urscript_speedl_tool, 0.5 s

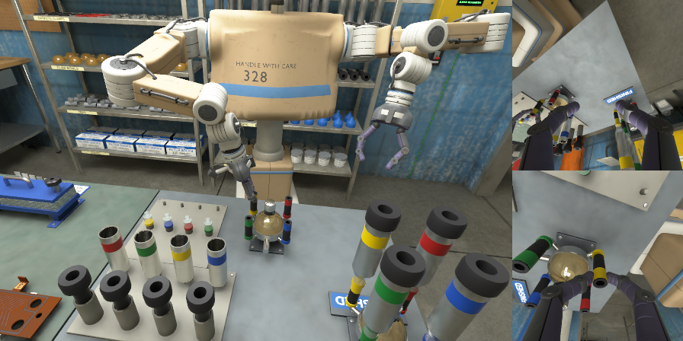R 6 493 635, 33 94 8, -13 -4 99, 12, tips 0 -11 144, 0 17 145. L 326 357 623, -21 94 -28, 79 0 -61, 54, tips 0 36 146, 0 -35 147. Base. Camera 1357, 1 54 84, 100 -3 0

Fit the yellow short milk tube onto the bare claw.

speedl(in_tool([0.011, 0.001, 0.030, 0.00, 0.00, 0.00]), a=5) # right
rq_move(255) # right
set_thumb([0.000, -0.002, 0.001]) # right
set_index([0.000, -0.001, -0.003]) # right
speedl(in_tool([0.000, 0.000, 0.000, 0.00, 0.00, 0.00]), a=5) # left
rq_move(145) # left
set_thumb([0.000, 0.000, 0.000]) # left
set_index([0.000, 0.000, 0.000]) # left
set_base([0.000, 0.000, 0.000])
